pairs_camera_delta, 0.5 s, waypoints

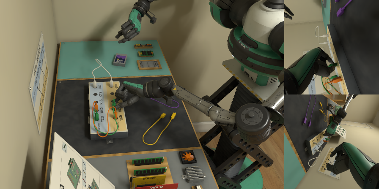R -96 -242 1264, -81 58 11, 34 61 -71, 14, tips 15 27 124, 15 68 126, 6 43 74, -10 40 66, -21 39 59. L -100 43 1141, -76 65 2, 50 59 -63, 0, tips 12 -40 123, 15 -60 126, 7 -45 63, -10 -43 56, -22 -42 51. Base. Camera 1629, 7 -78 -63

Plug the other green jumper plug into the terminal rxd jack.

R: position x=-1 y=+1 z=+0 rotation rx=+0.0 ry=+0.1 rz=-0.1 grip=-1 thumb thumb_x=-1 thumb_y=+0 thumb_z=+0 index index_x=+0 index_y=+0 index_z=+0 middle middle_x=+0 middle_y=+0 middle_z=+0 ring ring_x=+0 ring_y=+0 ring_z=+0 little little_x=+0 little_y=+0 little_z=+0 | L: position x=+5 y=-5 z=-1 rotation rx=-0.4 ry=+0.2 rz=-0.8 grip=+5 thumb thumb_x=+0 thumb_y=+8 thumb_z=+0 index index_x=-1 index_y=-8 index_z=+0 middle middle_x=+0 middle_y=+1 middle_z=+2 ring ring_x=+0 ring_y=+0 ring_z=+2 little little_x=+0 little_y=+1 little_z=+2 | base forward=+0 left=+0 turn_left=+0.0
